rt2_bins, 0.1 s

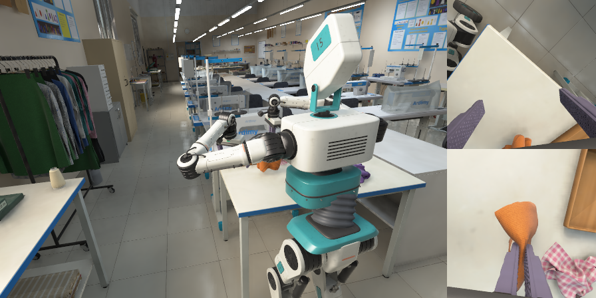R 535 -32 222, 10 -1 -100, 99 -9 10, 10. L 380 259 209, 17 -19 -97, 73 68 0, 128. Base. Camera -691 648 743, 89 -27 -37, -31 -95 -5

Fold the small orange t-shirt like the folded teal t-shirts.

0 125 123 132 129 128 116 244 128 128 128 128 128 128 0 128 128 128
